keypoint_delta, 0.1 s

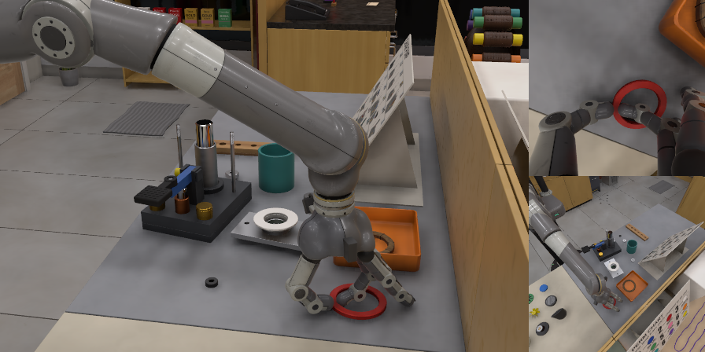R 104 617 834, 5 100 1, 95 -5 30, 5, tips 0 -17 158, 30 109 169, 0 12 160, -30 110 169. Base. Camera 625, -1 42 91, 100 2 0

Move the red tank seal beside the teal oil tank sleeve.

R500494500505500502495501498t500502499i500499500m500494497r500505496 B500500500
